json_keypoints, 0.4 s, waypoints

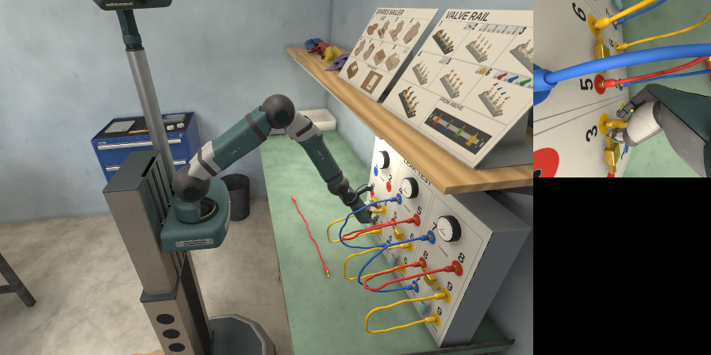R 715 98 188, 82 47 -32, -6 -49 -87, 14, tips 14 28 124, 15 70 125, 6 44 74. Base. Camera 264 -769 909, 3 86 -52, 100 -7 -6
{"arm": {"points": [616.9, 41.2, 226.6, 716.5, 106.0, 202.7, 714.4, 89.7, 173.5], "thumb": [14.1, 28.5, 124.4], "index": [14.9, 70.0, 125.5], "middle": [6.5, 44.1, 73.6]}, "base": [0.0, 0.0, 0.000]}

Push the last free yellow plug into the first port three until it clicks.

{"arm": {"points": [616.0, 41.3, 226.6, 715.4, 105.6, 201.7, 713.6, 90.6, 174.7], "thumb": [15.1, 28.5, 124.4], "index": [14.8, 64.8, 125.5], "middle": [6.5, 44.1, 74.4]}, "base": [0.1, 0.0, 0.000]}
